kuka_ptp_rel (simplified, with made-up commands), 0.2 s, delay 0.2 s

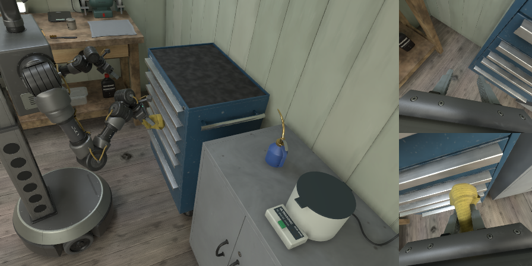R joints 9 13 -18 127 -17 -101 49, 499 -227 448, 57 -13 -81, -21 -98 0, 23. L joints 9 25 -24 127 27 -97 16, 500 302 448, 57 13 -81, 21 -98 -1, 56. Torso joints 689. Base. Camera 9 -1251 1343, 48 60 -64, 83 -56 9

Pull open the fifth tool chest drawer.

R: PTP_REL {A1 -0.05, A2 -0.02, A3 0.08, A4 0.01, A5 -0.05, A6 0.05, A7 -0.02}
R: GRIP(15.4)
L: PTP_REL {A1 -0.02, A2 0.05, A3 -0.07, A4 -0.01, A5 0.07, A6 0.05, A7 0.02}
SET_torso({t1 -17.8})
